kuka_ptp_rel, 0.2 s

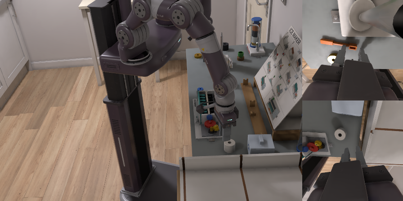R joints 17 40 38 77 1 25 -52, 453 -308 120, 0 1 -100, 56 -83 -1, 22. L joints 69 39 59 82 -29 0 -30, 162 452 25, 0 -1 -100, 17 -99 1, 42. Torso joints 890. Base. Camera 694 -1330 993, -38 74 -55, 91 39 -11

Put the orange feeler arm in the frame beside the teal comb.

R: PTP_REL {A1 1.67, A2 2.50, A3 -1.98, A4 -3.25, A5 -0.55, A6 2.66, A7 3.89}
L: PTP_REL {A1 0.07, A2 0.03, A3 -0.04, A4 0.04, A5 -0.04, A6 -0.03, A7 -0.03}
